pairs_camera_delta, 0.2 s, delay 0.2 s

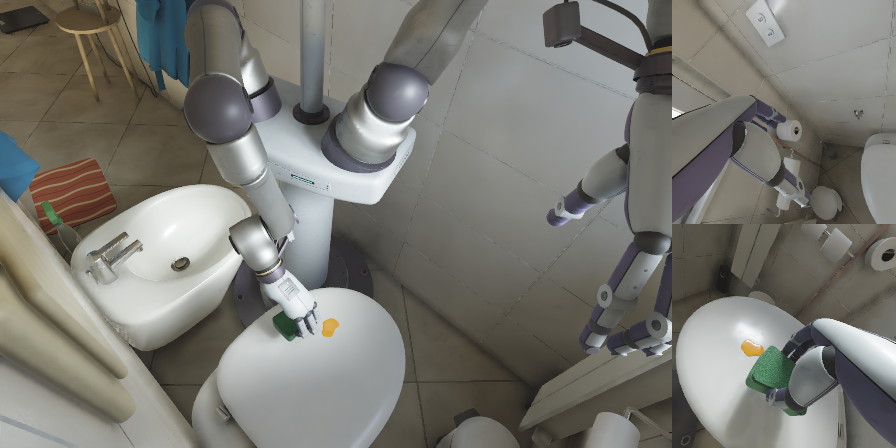R -87 219 921, -6 64 77, 75 54 -38, 48, tips 17 18 137, 25 82 139, 6 82 138, -14 78 134. L 215 40 341, -6 63 78, 5 -78 63, 106, tips 17 12 136, 28 -115 137, 5 -116 138, -18 -116 134. Camera 1380, 6 -62 -78

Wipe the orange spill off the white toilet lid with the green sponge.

R: position x=+16 y=-24 z=+25 rotation rx=+1.3 ry=-10.5 rz=-13.1 grip=-15 thumb thumb_x=-1 thumb_y=+6 thumb_z=+0 index index_x=+0 index_y=-3 index_z=+0 middle middle_x=+0 middle_y=-2 middle_z=-1 ring ring_x=+0 ring_y=-2 ring_z=+0 | L: position x=+0 y=+0 z=+0
